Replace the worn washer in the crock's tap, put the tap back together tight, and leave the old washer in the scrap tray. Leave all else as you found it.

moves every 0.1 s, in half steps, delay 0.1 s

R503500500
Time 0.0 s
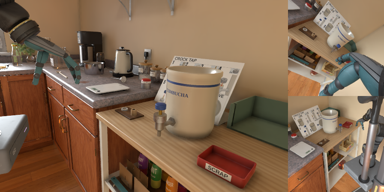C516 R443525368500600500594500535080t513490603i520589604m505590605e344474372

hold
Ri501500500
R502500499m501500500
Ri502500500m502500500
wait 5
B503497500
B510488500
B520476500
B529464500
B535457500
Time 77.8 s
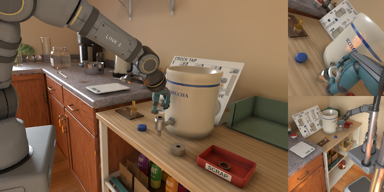C516 R517557398500600500567500574017t513516590i514556592m505537555e439479340

hold
hold
hold
R500500503
hold
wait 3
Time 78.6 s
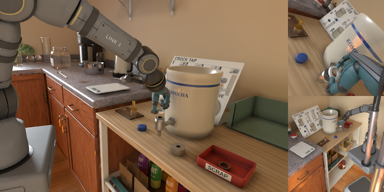C516 R517558398500600500567500574017t513516590i514556592m505537555e439479341

R502506499
R503512500
R503518500502500499500
R504518502
R503518500
R501516502
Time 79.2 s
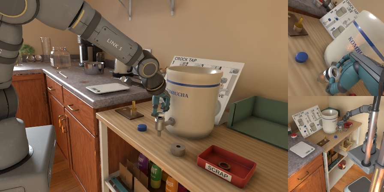C516 R517560398501600500567499574017t513516590i514556592m505537555e441480340

R500518500
R500516500
hold
hold
hold
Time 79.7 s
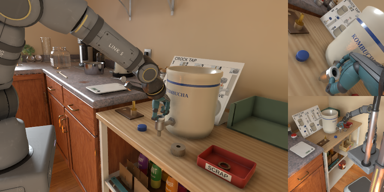C516 R517563398501600500567499574018t513516591i514556591m505537555e442481340

Rt499501500i500496499m500501500
Rt500501500i500499500m500501500
Rt500499500i500501500m500499500
Rt500498500i500501500m500499500
Rt500497500i500502500
Rt499497500i500502500
Rt498495500i499507499m500500501
Rt499497500i499507500m500500504
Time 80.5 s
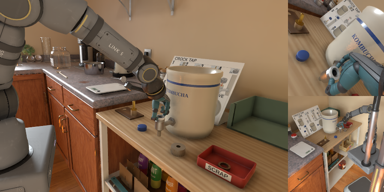C516 R517564398501600500567499574021t513513591i514559592m505536555e442481340

Rt501500500m500500505
Rm500500505
Ri500501500m500500504
R500490500
R499476498
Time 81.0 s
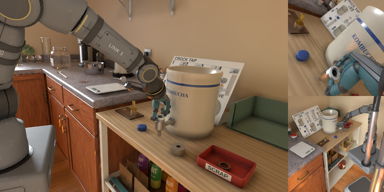C516 R517564398501600500567499574026t513512591i513566592m505536561e442481340

R492456499
R480440497
R462440496
R452450493
R461470495
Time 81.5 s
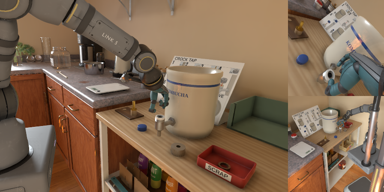C516 R514555398501600500567499574026t513512591i513566592m505536562e436477341

hold
hold
hold
hold
Rt500500501i500501501m500500501
Rt501497506i500506507m499501510
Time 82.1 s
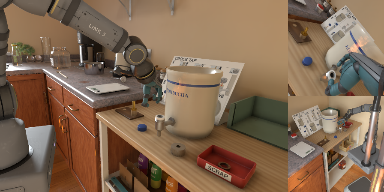C516 R509551398501600500567499574026t513512591i513566592m505536562e430474342

Rt501489512i502514513m499510528
Rt500482511i504519510m499535539
Rt501482506i506515504m501546532
Rt500488501m501539515
Rt499495500i503502500m501525502
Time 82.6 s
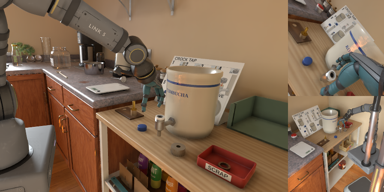C516 R509551398501600500567499574074t514493604i518588604m504573605e430474342

Rt498498499
Rt499499500i501500500
hold
R496502511t500510501i500491501m500493500
R490504530t500516501i500485501m500487500
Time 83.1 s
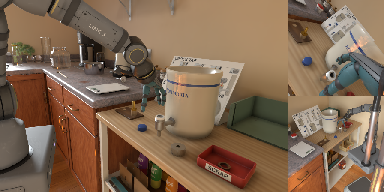C516 R509551398501600500567499574080t513490603i520588604m505589605e430474342

R479508561502498499500t500514501i500485501m500487501
R469510591502496499500t500511500i500487500m500488500
R461512615503494498500t500512500i500488500m500488500
R458514627t500513500i500488500m500488500
R456514631503494498500t500512500i500489500m500488500
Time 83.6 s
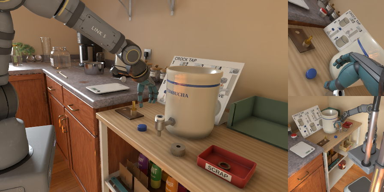C516 R504553414502600501565498576044t513511605i520566605m505569605e431474347

R457514633t500509500i500495500m500489500
R456516631503494498500t500503500i500496500m500495500
R455522629503494498500t500499500i500499500m500499500
R460524616505494496500t500504499i500496499m500498499
R469526591503494498500t500502500i500499500m500498500
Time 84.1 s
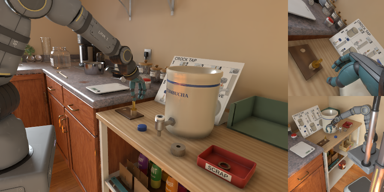C516 R494557441503600503562496578026t513519605i520557605m505558605e435476361

R479520558t500504499i500499499m500498499
R489512528502496499500t500506499i500497500m500497500
R496504511t499500500i500501500m501500500
Rt500498501
Rm500501500
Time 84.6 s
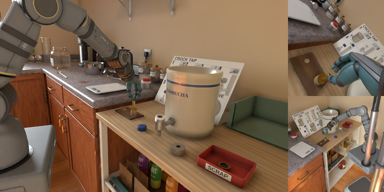C516 R491560451504600504560494580018t513524604i520555605m505556605e437478369

hold
R500508497
R503524498
R503538498
R502542499
R500534497
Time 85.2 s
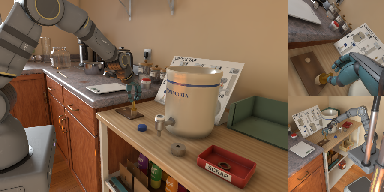C516 R491563451504600505560494580022t513522605i520557605m505556605e437479370

R502520499
R502508499
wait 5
R500498497
hold
hold
hold
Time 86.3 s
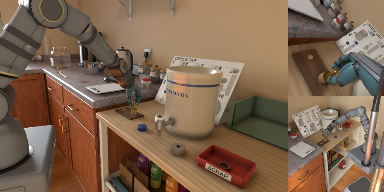C516 R491568451504600504560494580022t513522605i520557605m505556605e438480372

Rt500505499i500498500m500498500
Rt500507499i500496500m500496500
Rm500496500
Rt500504500i500496500m500496500
Rt500503500i500496500m500496500
Rt500503500i500496500m500496500
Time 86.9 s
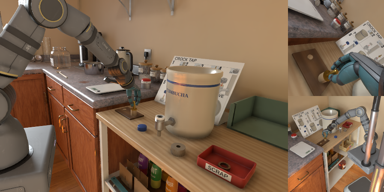C516 R491568451504600504560494580011t513528604i520552605m505551605e438480372

Rt500504500i500496500m500495500
Rt500499500i500496500m500495500
Rt499500500i499500500m500499500
Rt500505498i500499499m500499498
Rt501511497i499498499m500498498
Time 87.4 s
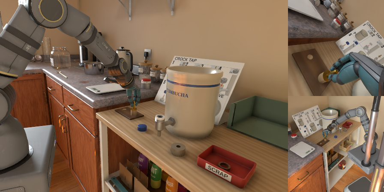C516 R491568451504600504560494580007t513528605i520549605m505548606e438480372

Rt501512496i500496499m500496498
R502498499
R502490499i499495498m500495498
R502478499
R502458499
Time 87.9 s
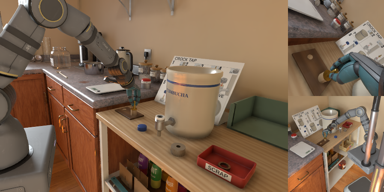C516 R491567451504600504560494580004t513532604i520549605m506548605e438480372

R504442495
R512432473501504502500
R525430446
R540436414500506500500
R550442394500506500500
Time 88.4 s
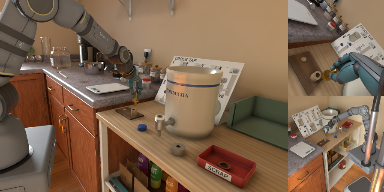C516 R493555446504600505561494579004t513532604i520549605m506548605e436477366

R556452382
R559460375500504500500
R560466374500504500500e489494438
R561470371500504500500
R561478371500506500500
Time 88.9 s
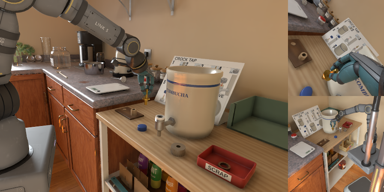C516 R505546422504600505564494577004t513532604i520549605m506548605e432474352

R559486375
R550498397500506500500
R538506421
R521508454498504501500
hold
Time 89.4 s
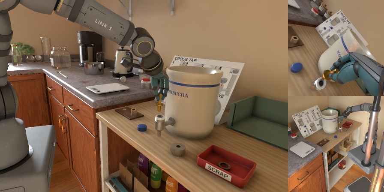C516 R516544400504600505566493574004t513532604i520549605m506548605e432475342

R504502495
hold
hold
R498506497501500494500
R496514495501500492500
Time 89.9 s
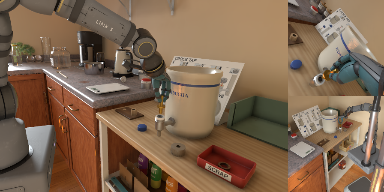C516 R517545398504600504567494574004t513532604i520549605m506548605e433475341

R495526494
R498534497502500496500
R499538498
R500538500
R500524500
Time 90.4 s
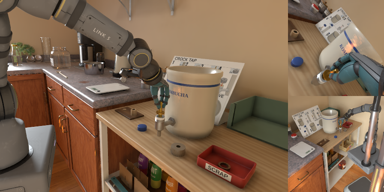C516 R516551397508600505567491574004t513532604i520549605m506548605e433476340

R500512500
hold
hold
hold
Rt500504499i500497499m500497499
R502500499500498500500t500499500i500499500m500499500
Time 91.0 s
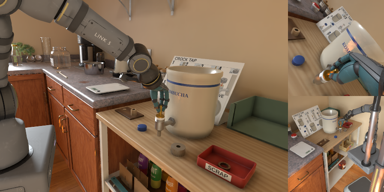C516 R516554397508600505567490574004t513532604i520549605m506548605e434477339

Ri500501500m500501500
R502500499500496500500t500499500i500502500m500502500
Rt500498500i500503500m500503500
R500496500t500497500i500503500m500503500
R500474500501498502500t500491500i500509500m500509500
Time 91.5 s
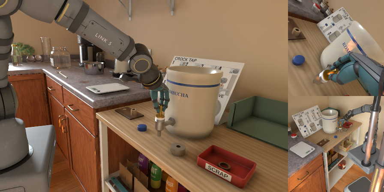C516 R516554397508600506566490575009t513529604i520551605m506551605e435477338

R502450499502496503500t500486500i500513500m500514500
R509442488501484504500t500482500i500517500m500517500
R519454476498470507500i500511500
R533474460495458506500
R545494446494454505500
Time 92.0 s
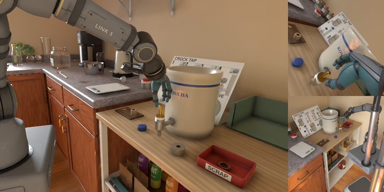C516 R517546396506600506560492580044t513511604i520569605m506568606e435477337

R551524434492454503500
R551554431494454502500
R546586438494456502500
R540606450494462502500
R527610467494470502500
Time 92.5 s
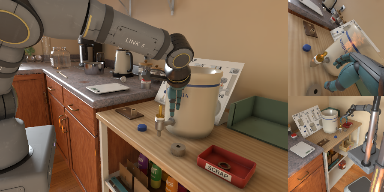C516 R526551383501600503530497595049t513508604i520570605m506571605e449491328

R519602478496476501500
R509576488497484500500
R505550494
R500524497
R500508500500498500500
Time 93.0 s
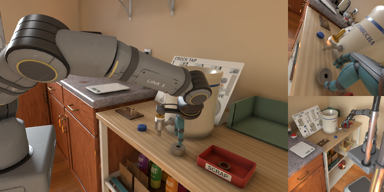C516 R531571378500600500513500599049t513508604i520570605m506571605e459503326

hold
R500498500
hold
R500502500
R500518500
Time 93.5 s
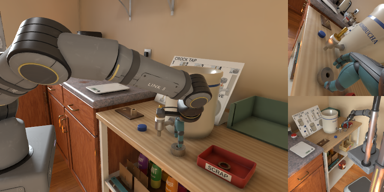C516 R530572378500600500512500599049t513508604i520570605m506571605e459504326

R499534498
R499546498
R499544498
R498530501
hold
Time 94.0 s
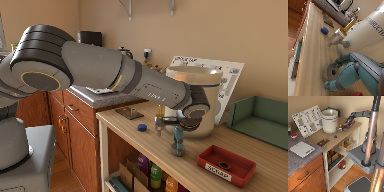C516 R530579378500600500512500599049t513508604i520570605m506571605e461507326

hold
R500500500
hold
Rt500504500i500497500m499497500
Rt500506500i500495500m499495500
Ri500495500m500495500
Rt499500500i500495500m500495500
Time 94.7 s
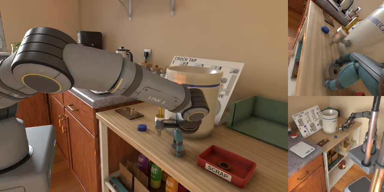C516 R530580378500600500512500599043t513511604i520567605m505567606e461508326

Rt500501500i499499500m500499500
Rt500509500i499497500m500497499
Rt501517498i499494499m500494498
Rt501521496i499491498m500492497
R500498500
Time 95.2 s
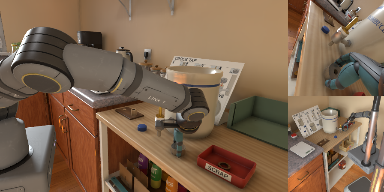C516 R530580378500600500512500599040t513513605i520566605m505566605e461508326

R500484500t502520496i499489499m500490498
R500468500i499489499
R498446501500496500500
R500432503500492500500
R496410505500486500500
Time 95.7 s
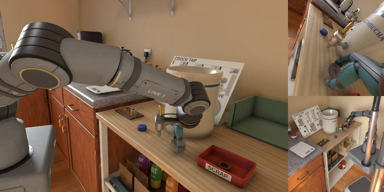C516 R530575378500600500511500599039t513514605i520565606m505565605e460506326

R493394510500480500500
R487384520500474500500
R482384526500468500500e501482527
R475396537498464501500e506488531
R469412546498460501500
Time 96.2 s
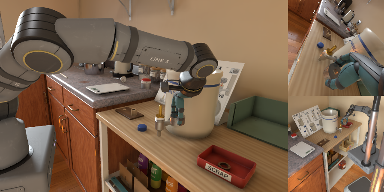C516 R528553382501600500494500600039t513514605i520565606m505565605e458500330

R464438552498458501500
R462462556500458500500
R463486553501458502500
R466502551501458502500
R473512543500456500500
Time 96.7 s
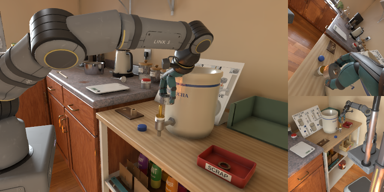C516 R520542392500600500464500593039t513514605i520565606m505565605e461499337

R478516534500460500500
R486512521500472500500
hold
hold
hold
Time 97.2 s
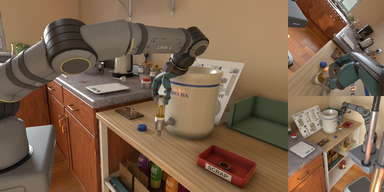C516 R516545398500600500445500583039t513514605i520565606m505565605e464502343

R502504499
R502510499
R502516499502500499500
R499518498
R499522498
R499526498
